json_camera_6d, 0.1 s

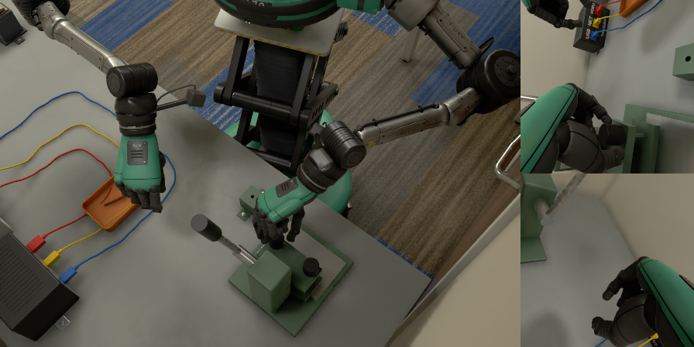R -184 43 906, 4 55 84, 0 84 -55, 14, tips 15 27 124, 15 67 125, 6 44 74, -9 40 66, -21 39 59. L 31 116 913, 1 84 54, 99 -8 9, 19, tips 15 -22 124, 16 -70 125, 6 -43 68, -10 -41 60, -22 -40 54. Base. Camera 958, -4 -49 -87
{"right": {"position": [-0.184, 0.043, 0.906], "rotation": [0.999, -0.019, -0.035, -0.004, 0.837, -0.548], "gripper": 0.014, "thumb": [0.015, 0.027, 0.124], "index": [0.015, 0.067, 0.125], "middle": [0.006, 0.044, 0.074], "ring": [-0.009, 0.040, 0.066], "little": [-0.021, 0.039, 0.059]}, "left": {"position": [0.031, 0.116, 0.913], "rotation": [-0.116, -0.540, 0.834, 0.993, -0.076, 0.089], "gripper": 0.019, "thumb": [0.015, -0.022, 0.124], "index": [0.016, -0.070, 0.125], "middle": [0.006, -0.043, 0.068], "ring": [-0.010, -0.041, 0.060], "little": [-0.022, -0.040, 0.054]}, "base": [0.000, 0.000, 0.000]}

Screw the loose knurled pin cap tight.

{"right": {"position": [-0.184, 0.043, 0.906], "rotation": [0.999, -0.019, -0.036, -0.004, 0.837, -0.547], "gripper": 0.014, "thumb": [0.015, 0.027, 0.124], "index": [0.015, 0.067, 0.125], "middle": [0.006, 0.044, 0.074], "ring": [-0.009, 0.040, 0.065], "little": [-0.021, 0.039, 0.059]}, "left": {"position": [0.029, 0.118, 0.911], "rotation": [-0.481, -0.401, 0.779, 0.849, -0.434, 0.301], "gripper": 0.020, "thumb": [0.016, -0.022, 0.124], "index": [0.015, -0.071, 0.125], "middle": [0.006, -0.043, 0.073], "ring": [-0.010, -0.039, 0.063], "little": [-0.022, -0.040, 0.056]}, "base": [0.000, 0.000, 0.000]}
